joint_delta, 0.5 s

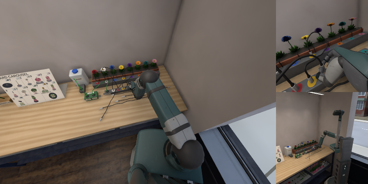R joints -34 73 93 -49 70, 594 403 65, 20 82 -54, 97 -26 -3, 1, tips 18 35 105, 19 57 107, 6 45 63. Torso joints 775. Base. Head 10 57. Camera 9 186 893, 53 9 -84, 17 -99 0

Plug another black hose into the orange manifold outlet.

R500490508502501499t502515492i504484489m500500500 B500500500
